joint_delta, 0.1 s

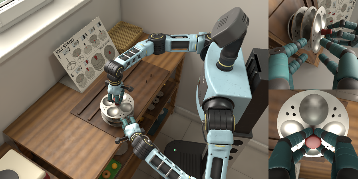R joints 84 4 -79 66 -100 97 162, 518 23 159, 0 0 -100, 20 98 0, 1, tips 19 -8 129, 19 9 129, -19 12 130, -19 -12 130. L joints -10 51 -2 127 -91 46 -42, 444 146 151, 47 -78 -41, 21 -35 91, 24, tips 18 20 131, 19 -20 131, -19 -20 131, -19 20 131. Torso joints 684. Base. Camera 304 780 1127, 11 -65 -75, -99 -16 0

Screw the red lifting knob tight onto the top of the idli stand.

R497499500498498499528499t499510495i500484491m500480490r500520490 L501500499499500500501501t500500500i500500500m500500501r500501500 B500500500
